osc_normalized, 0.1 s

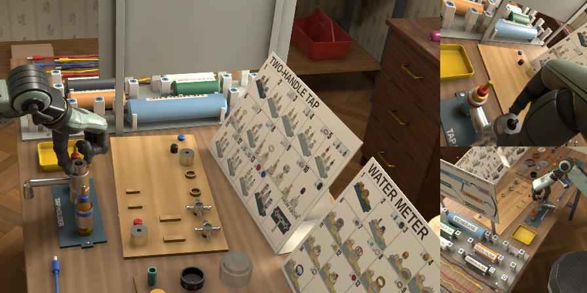R 456 140 134, 1 0 -100, 64 77 1, 18, tips 20 30 149, 20 81 150, 8 53 90, -13 48 79. Base. Camera 620 -978 929, 10 83 -55, 99 -6 9

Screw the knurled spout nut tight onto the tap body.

[-0.001, -0.003, 0.001, -0.003, 0.001, -0.160, 0.96, 0.002, 0.006, -0.002, 0.003, -0.012, -0.002, 0.000, 0.000, 0.000, 0.000, 0.000, 0.000, 0.000, 0.000, 0.000]
